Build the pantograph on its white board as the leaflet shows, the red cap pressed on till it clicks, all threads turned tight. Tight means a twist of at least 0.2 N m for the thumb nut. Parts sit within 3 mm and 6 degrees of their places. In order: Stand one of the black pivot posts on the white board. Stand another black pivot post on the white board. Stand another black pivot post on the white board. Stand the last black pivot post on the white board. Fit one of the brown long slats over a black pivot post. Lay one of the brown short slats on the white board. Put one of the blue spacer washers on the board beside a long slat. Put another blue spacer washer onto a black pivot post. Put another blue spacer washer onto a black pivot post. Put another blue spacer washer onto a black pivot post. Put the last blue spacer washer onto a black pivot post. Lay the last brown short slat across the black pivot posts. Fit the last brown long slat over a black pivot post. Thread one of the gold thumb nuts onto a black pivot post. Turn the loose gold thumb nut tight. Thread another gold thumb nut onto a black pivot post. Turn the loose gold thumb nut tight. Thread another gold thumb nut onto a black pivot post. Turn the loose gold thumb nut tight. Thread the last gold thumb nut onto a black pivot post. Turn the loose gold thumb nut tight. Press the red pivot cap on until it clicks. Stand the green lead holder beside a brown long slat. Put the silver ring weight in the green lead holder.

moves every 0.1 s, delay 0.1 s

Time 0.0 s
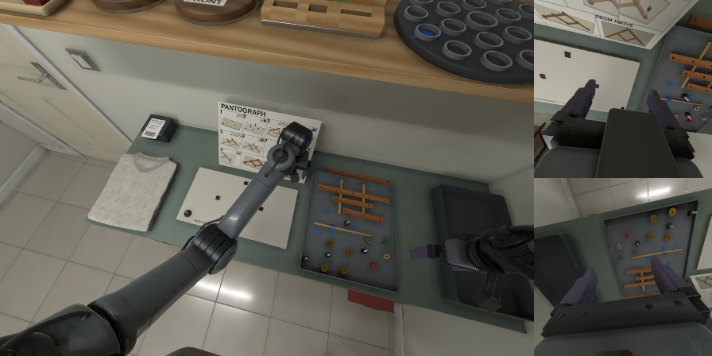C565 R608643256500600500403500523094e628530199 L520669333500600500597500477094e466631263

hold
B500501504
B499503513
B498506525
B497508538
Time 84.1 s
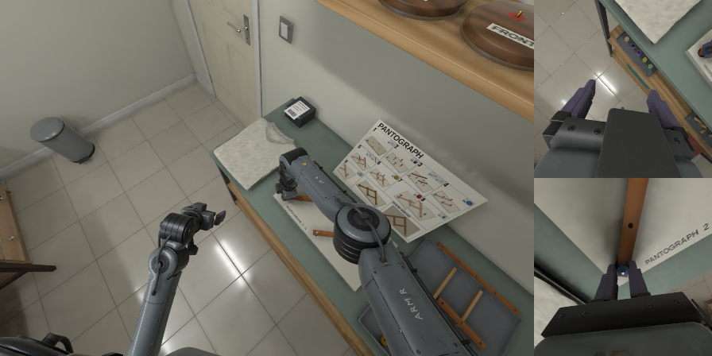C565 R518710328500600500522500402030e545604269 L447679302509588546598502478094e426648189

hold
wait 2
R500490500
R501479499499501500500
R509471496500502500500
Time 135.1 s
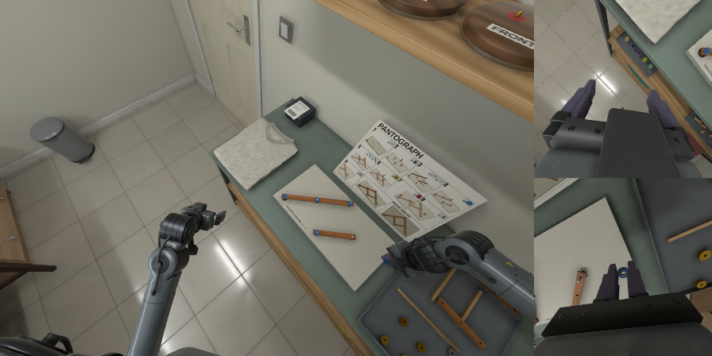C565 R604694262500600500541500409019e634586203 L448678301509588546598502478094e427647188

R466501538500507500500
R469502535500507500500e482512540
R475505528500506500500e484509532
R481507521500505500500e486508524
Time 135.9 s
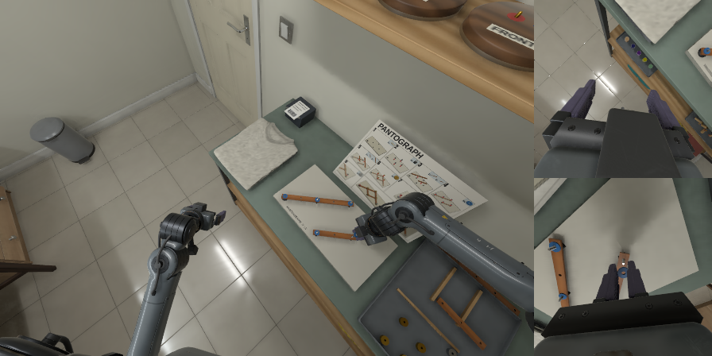C565 R586698283500600500527500404019e623596228 L448678301509588546598502478094e427647188

hold
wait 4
R501510500496501499500
R502518500492501498500
R500515500494500498500
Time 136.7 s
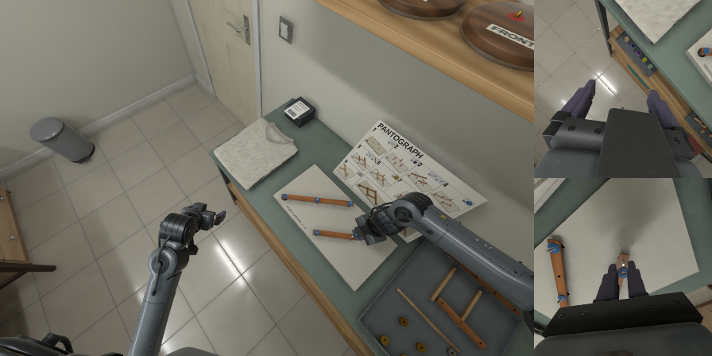C565 R586699283501600498526498404019e622597230 L448678301509588546598502478094e427647188

R500508500
hold
hold
hold
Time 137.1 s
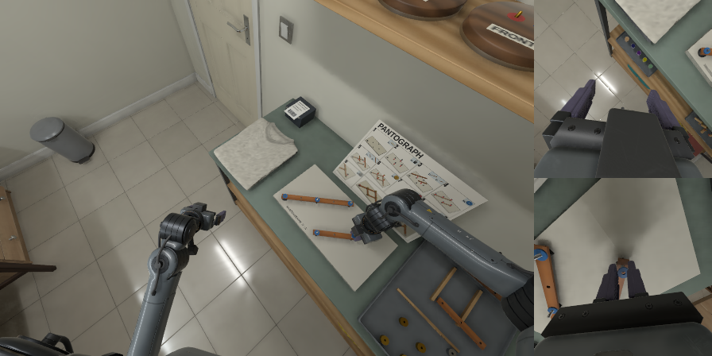C565 R587704283503600492526492404019e618599234 L448678301509588546598502478094e427647188

hold
hold
R501501500
R501502500
R500503499
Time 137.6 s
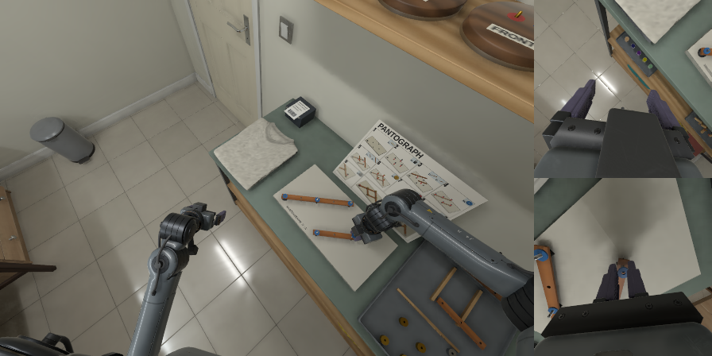C565 R587704283503600492526492404019e618599234 L448678301509588546598502478094e427647188

R500503500
R500504500
R500505500
R500506500502500501500
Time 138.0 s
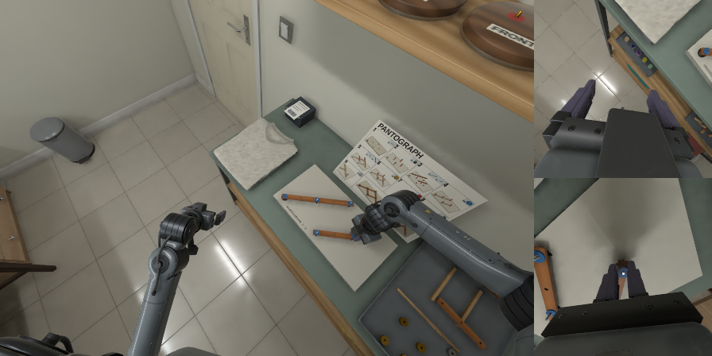C565 R587706283503600492526492404019e618600234 L448678301509588546598502478094e427647188

R500506500504500502500
R500506500505500501500
R500506500505500501500
hold
